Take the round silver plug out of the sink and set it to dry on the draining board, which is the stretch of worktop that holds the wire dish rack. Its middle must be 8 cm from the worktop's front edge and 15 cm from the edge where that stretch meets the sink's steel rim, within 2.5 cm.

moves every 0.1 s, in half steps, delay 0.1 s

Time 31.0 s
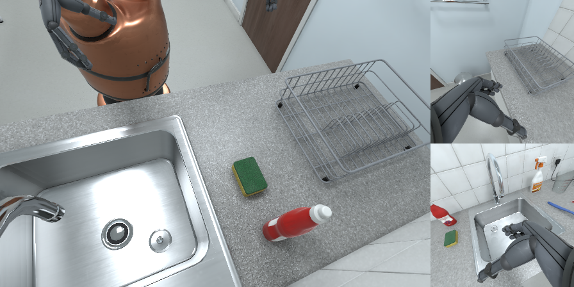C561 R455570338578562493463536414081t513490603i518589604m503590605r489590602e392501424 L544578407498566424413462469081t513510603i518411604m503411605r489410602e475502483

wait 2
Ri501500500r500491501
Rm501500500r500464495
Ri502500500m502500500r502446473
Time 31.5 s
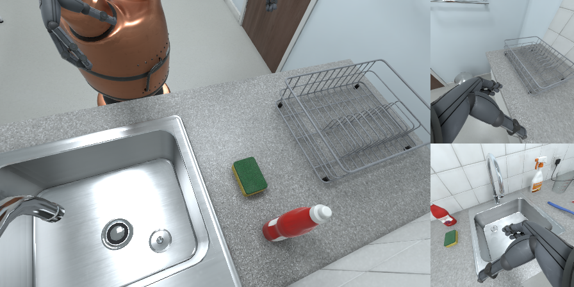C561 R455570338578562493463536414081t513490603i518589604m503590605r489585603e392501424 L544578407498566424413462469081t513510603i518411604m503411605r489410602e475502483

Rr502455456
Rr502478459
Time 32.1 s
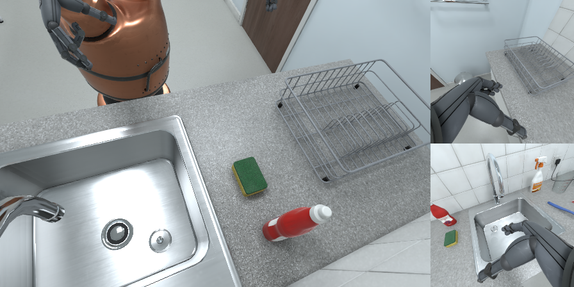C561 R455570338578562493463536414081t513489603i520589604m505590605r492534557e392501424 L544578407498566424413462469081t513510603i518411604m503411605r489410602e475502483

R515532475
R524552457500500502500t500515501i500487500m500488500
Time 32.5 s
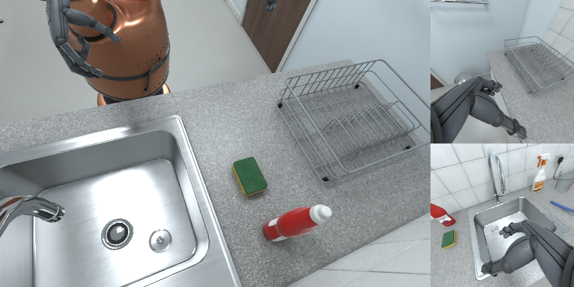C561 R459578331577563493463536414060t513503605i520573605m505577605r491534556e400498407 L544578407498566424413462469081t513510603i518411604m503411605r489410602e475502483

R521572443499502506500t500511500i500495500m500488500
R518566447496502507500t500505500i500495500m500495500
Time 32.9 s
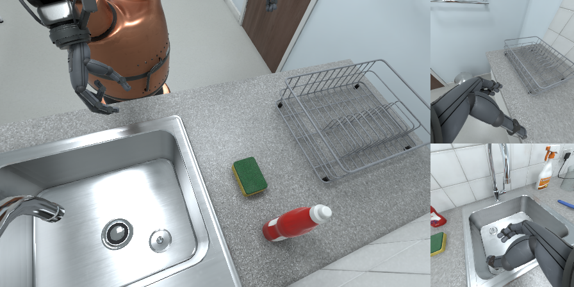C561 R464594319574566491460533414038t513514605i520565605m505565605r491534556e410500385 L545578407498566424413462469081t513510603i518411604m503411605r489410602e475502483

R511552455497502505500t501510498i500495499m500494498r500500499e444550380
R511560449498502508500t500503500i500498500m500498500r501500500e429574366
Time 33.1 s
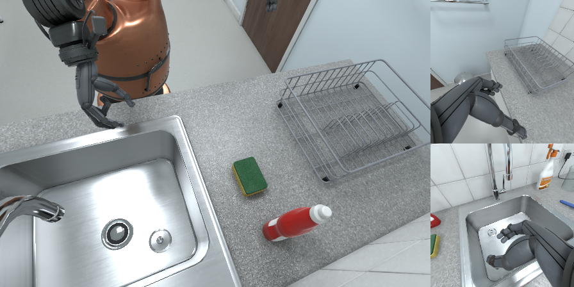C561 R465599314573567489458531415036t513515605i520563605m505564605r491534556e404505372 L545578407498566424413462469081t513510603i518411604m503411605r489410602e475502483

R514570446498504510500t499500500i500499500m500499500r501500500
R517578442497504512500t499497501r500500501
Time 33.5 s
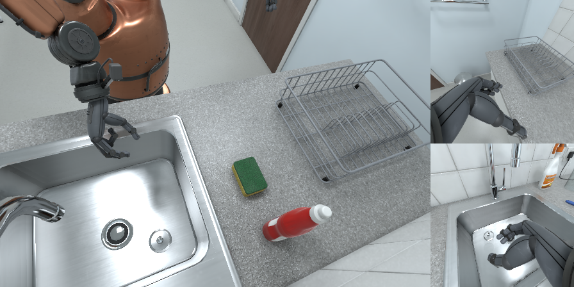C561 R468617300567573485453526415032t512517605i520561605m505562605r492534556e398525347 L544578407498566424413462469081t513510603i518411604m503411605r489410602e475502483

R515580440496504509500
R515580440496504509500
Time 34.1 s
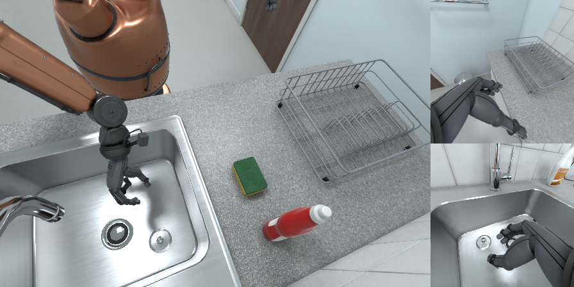C561 R473642282558579480448518417033t512516604i520562605m505562605r492534556e405553329 L544578407498566424413462469081t513510603i518411604m503411605r489410602e475502483

R516572455497502505500
R511562464497502505500
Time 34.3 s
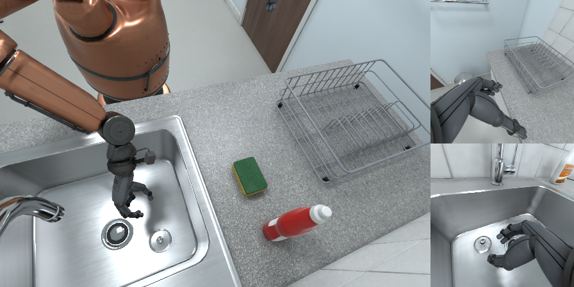C561 R474650276556580479446516417033t512516604i520562605m505562605r492534556e409561327 L544579407498566425413462469081t513510603i518411604m503411605r489410602e475502483

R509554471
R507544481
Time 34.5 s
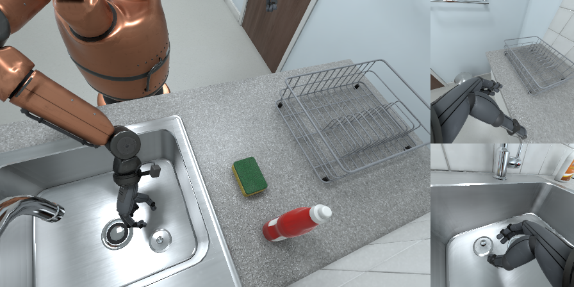C561 R475657273554581478446514417033t512516604i520562605m505562605r492534556e412567326 L544578407498566425413462469081t513510603i518411604m503411605r489410602e475502483

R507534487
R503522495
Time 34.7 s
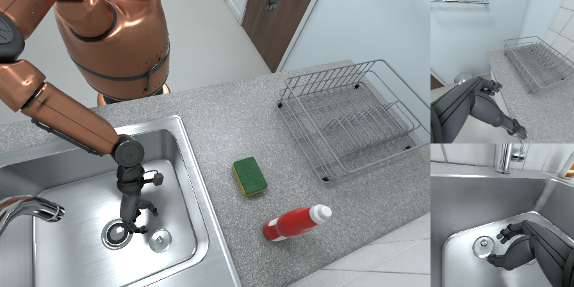C561 R476662271554581478445514417033t512516604i520562605m505562605r492534556e414570325 L544578407498566424413462469081t513510603i518411604m503411605r489410602e475502483

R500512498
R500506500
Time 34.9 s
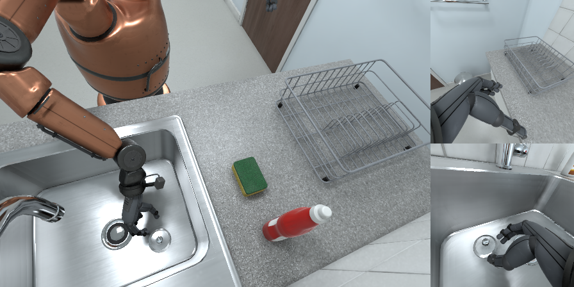C561 R477664270554581478445514417033t512516604i520562605m505562605r492534556e414572325 L544578407498566424413462469081t513510603i518411604m503411605r489410602e475502483

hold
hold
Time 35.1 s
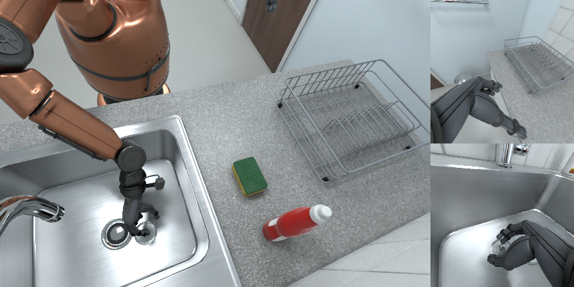C561 R477664270554581478445514417033t512516604i520562605m505562605r492534556e414572325 L544578407498566424413462469081t513510603i518411604m503411605r489410602e475502483

hold
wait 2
R481510495e486512498
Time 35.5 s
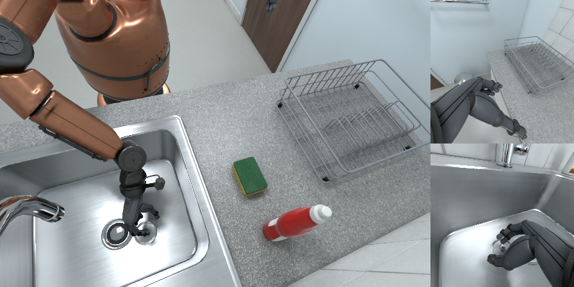C561 R476664270554581478445514417033t512516604i520562605m505562605r492534556e414572325 L544578407498566424413462469081t513510603i518411604m503411605r489410602e475502483

R466522489e476522498
R470532488
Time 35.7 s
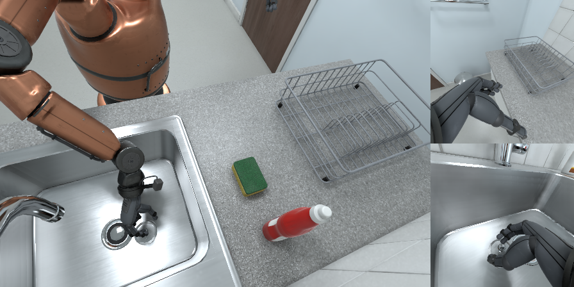C561 R473667269554581478445514417033t512516604i520562605m505562605r492534556e411574325 L545579407498566425413462469081t513510603i518411604m503411605r489410602e475502483

R486534490
R497530495
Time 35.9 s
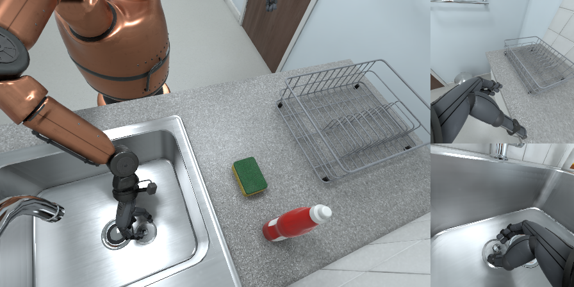C561 R471670268554581478445514417033t512516604i520562605m505562605r492534556e411577325 L544578407498566424413462469081t513510603i518411604m503411605r489410602e475502483

R503518497t500505500i500495500m500495500
R502510499
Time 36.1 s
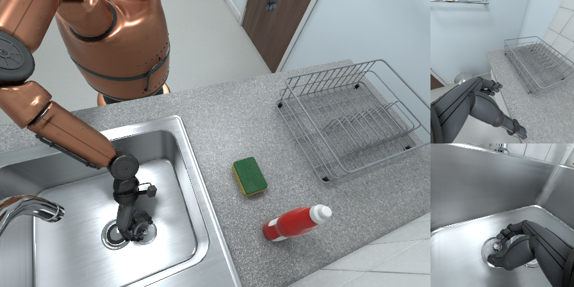C561 R471673267554581478445514417032t512517604i520561605m505561605r492534556e412579325 L545579407498566424413462469081t513510603i518411604m503411605r489410602e475502483

Rt500505500
R500502500t500504500i500495500m500501500
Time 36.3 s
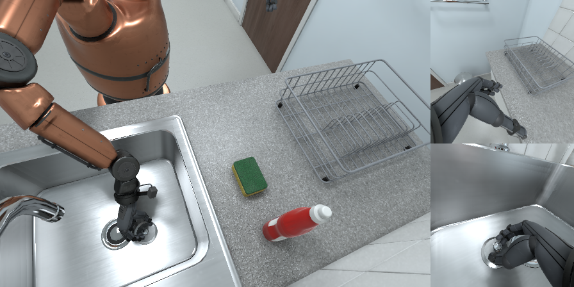C561 R472673267554581478445514417024t512521604i520557605m505558605r492534556e412580325 L544578407498566424413462469081t513510603i518411604m503411605r489410602e475502483

R500500500t500504500i500495500
Rt500504500i500495500
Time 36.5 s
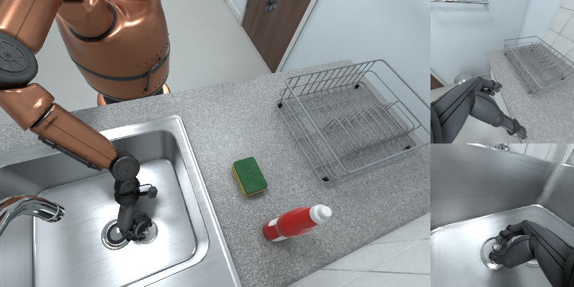C561 R472674267554581478445514417022t513523604i520555605m505559605r492534556e412580325 L544578407498566424413462469081t513510603i518411604m503411605r489410602e475502483

Rt500504500i500495500
Rt501500500i500499500
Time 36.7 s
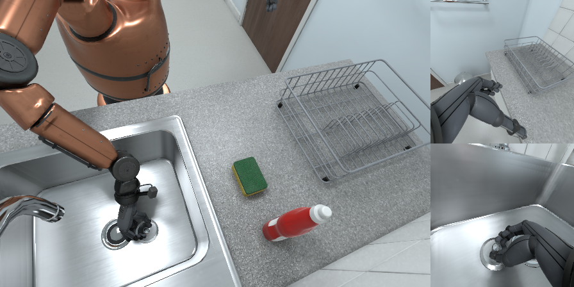C561 R472674267554581478445514417020t512524605i520553606m505560605r492534556e412580325 L544578407498566424413462469081t513510603i518411604m503411605r489410602e475502483

Rt500504499i500498499m500497499r500500499
Rr500500497
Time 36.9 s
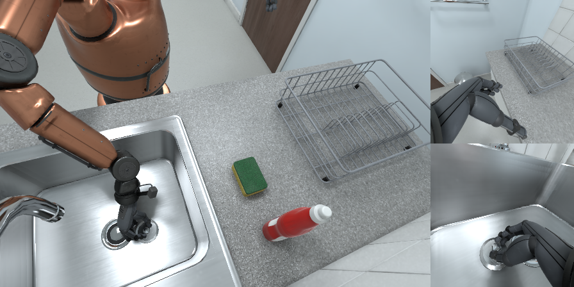C561 R472674267554581478445514417020t513524605i520553606m505559605r492534556e412580325 L544578407498566424413462469081t513510603i518411604m503411605r489410602e475502483

Rt500506498i499497499m500496499
Rt501505499m500498500
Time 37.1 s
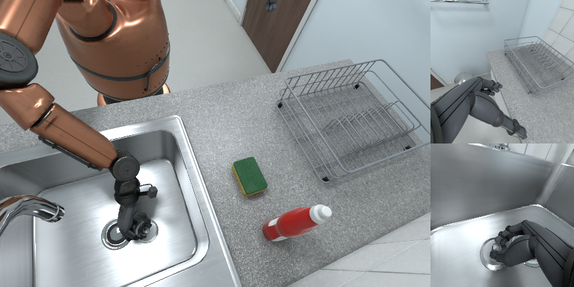C561 R472674267554581478445514417017t512525604i520553605m505557604r492534554e412580325 L544578407498566424413462469081t513510603i518411604m503411605r489410602e475502483

Ri499496499r500500498
R500494500r500500498
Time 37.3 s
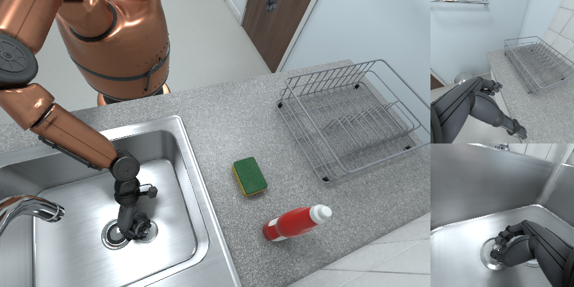C561 R472673267554581478445514417017t512526604i520553605m505556605r492534553e412580325 L544578407498566424413462469081t513510603i518411604m503411605r489410602e475502483

R500488500r500500498
R500476500m500499500r500501498
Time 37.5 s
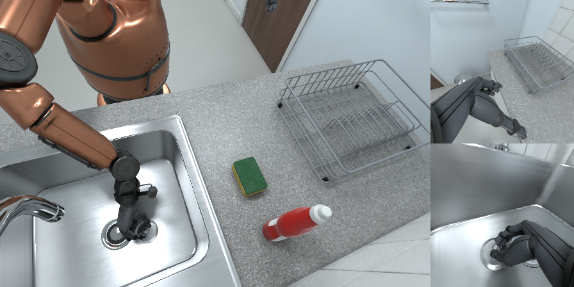C561 R472672267554581478445514417013t513528604i519551605m505556605r492534552e412579325 L544578407498566424413462469081t513510603i518411604m503411605r489410602e475502483

R500466502i500499500
R500456500
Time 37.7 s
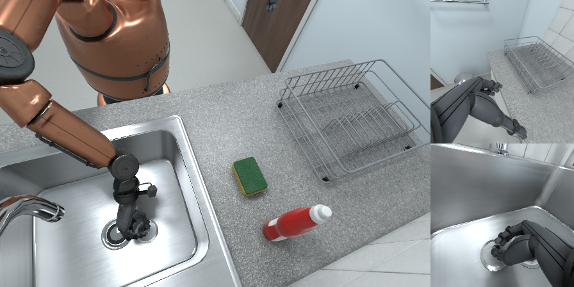C561 R472669267554581478445514417011t513529603i519550604m505555605r492535550e411576325 L544578407498566424413462469081t513510603i518411604m503411605r489410602e475502483

R498456500t499501501i501498501m500496501r500499505
R500464500
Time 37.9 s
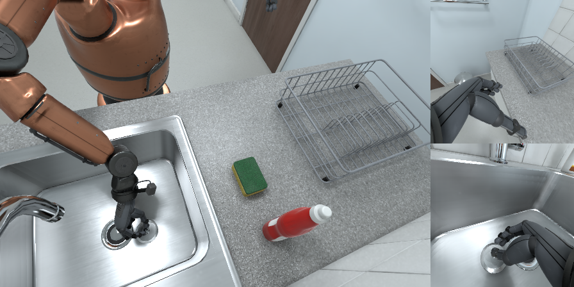C561 R471664267554581478445514417010t513529604i520549605m505555605r492535551e411572325 L544578407498566424413462469081t513510603i518411604m503411605r489410602e475502483

R500478502t499502501i500497501m500496501
R500488500t500504500i500495500m500495500
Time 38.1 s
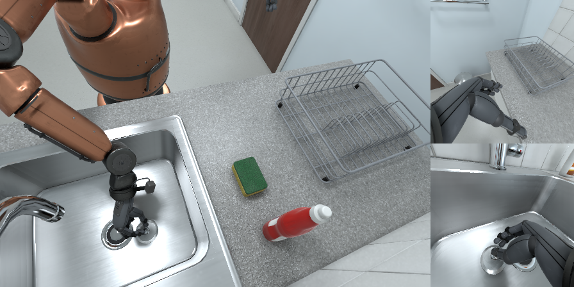C561 R471662267554581478445514417007t512530604i520548606m505552606r492534555e411569325 L544578407498566424413462469081t513510603i518411604m503411605r489410602e475502483

Rt500505500i500494500m500494500
Rt500505500m500494500
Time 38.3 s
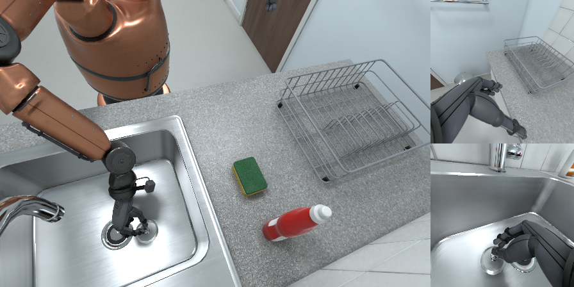C561 R471661267554581478445514417000t513533604i520544606m505548606r492534555e411569326 L544578407498566424413462469081t513510603i518411604m503411605r489410602e475502483

Rt500504500m500494499
Rt500503500m500495499
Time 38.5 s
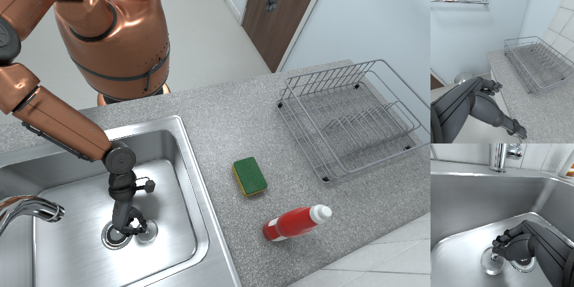C561 R471661267554581478445514417000t512535605i520543606m505545606r492534555e411569326 L544578407498566424413462469081t513510603i518411604m503411605r489410602e475502483

R500500502t500499500i500503500m501500500
R497502503t500490501i501510501m500510501
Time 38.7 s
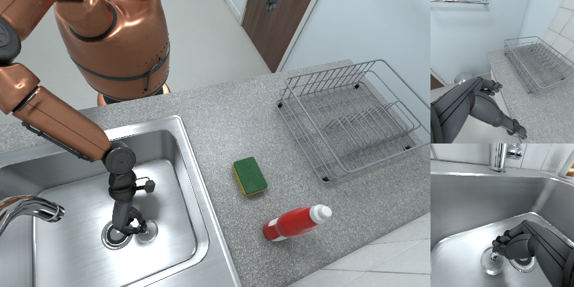C561 R471661267554581478445514417000t512535605i520543606m505544605r492534555e411569326 L544578407498566424413462469081t513510603i518411604m503411605r489410602e475502483

R494504507t500485500i500516500m500513500
R491508510t500483500i500515500m500516500
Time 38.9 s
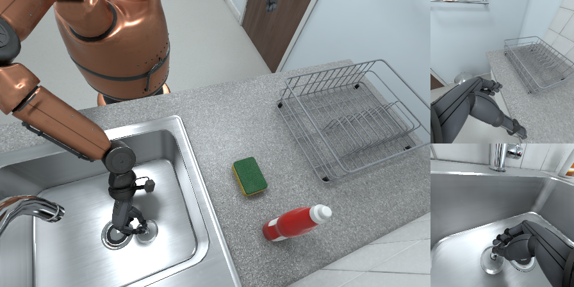C561 R471662268554581478445514417010t512528605i521550606m506551606r492534555e410569326 L544578407498566424413462469081t513510603i518411604m503411605r489410602e475502483

R488510513t500488499i499512499
R488512515m500507500
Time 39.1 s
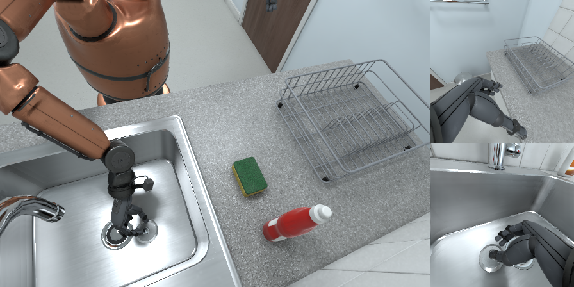C561 R470663269554581478445514417028t512519605i520559606m506559606r492534555e409569326 L544578407498566424413462469081t513510603i518411604m503411605r489410602e475502483

R487512517
R488512515
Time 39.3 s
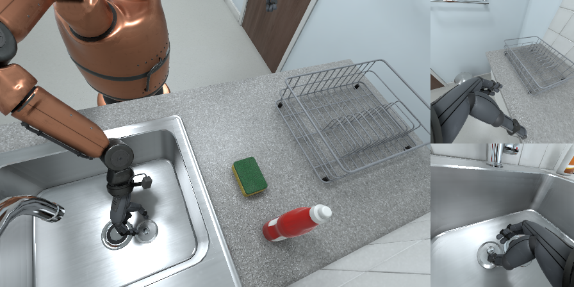C561 R468665272554581478445514417033t512517604i520562605m506562606r492534555e408570326 L544578407498566424413462469081t513510603i518411604m503411605r489410602e475502483

R488512515
R488510513
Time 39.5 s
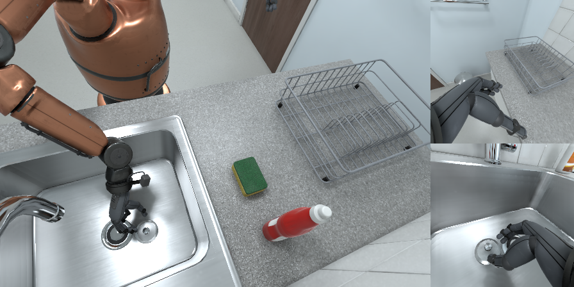C561 R467666273554581478445514417033t512516604i520562605m505562606r492534555e407570326 L544578407498566424413462469081t513510603i518411604m503411605r489410602e475502483

R491508510
R495504505
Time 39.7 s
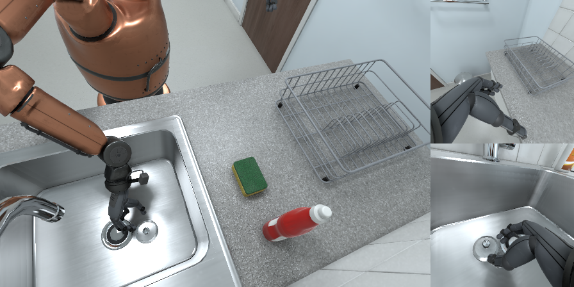C561 R466667274554581478445514417033t512516604i520562605m505562606r492534555e406571326 L544578407498566424413462469081t513510603i518411604m503411605r489410602e475502483

R498502501
hold
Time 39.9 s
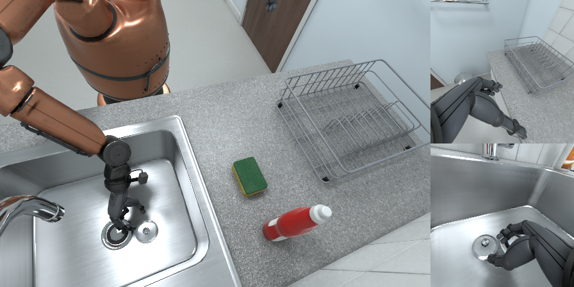C561 R466667274554581478445514417033t512516604i520562605m505562606r492534555e406571326 L544578407498566424413462469081t513510603i518411604m503411605r489410602e475502483

hold
hold
R514506485
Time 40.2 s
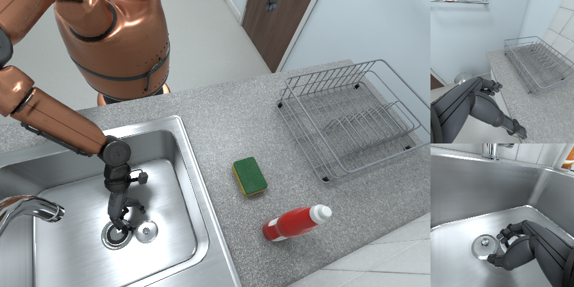C561 R466667274554581478445514417033t512516604i520562605m505562606r492534555e406571326 L544578407498566424413462469081t513510603i518411604m503411605r489410602e475502483

R526514470
R528524470
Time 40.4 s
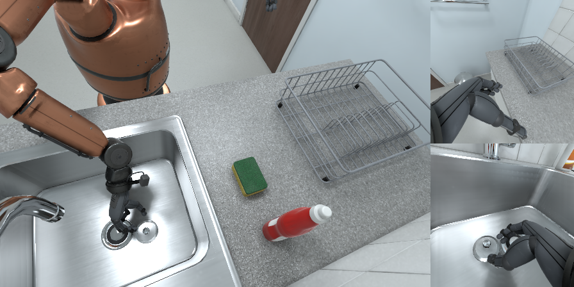C561 R469669270554581478445514417033t512516604i520562605m505562606r492534555e409573325 L544578407498566424413462469081t513510603i518411604m503411605r489410602e475502483

R522528479
R513524489
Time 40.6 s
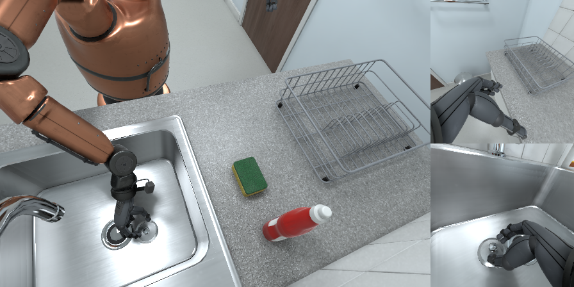C561 R471672268554581478445514417033t512516604i520562605m505562606r492534555e412577325 L544579407498566425413462469081t513510603i518411604m503411605r489410602e475502483

R505518495t500506500i500495500m500494500
R502510499
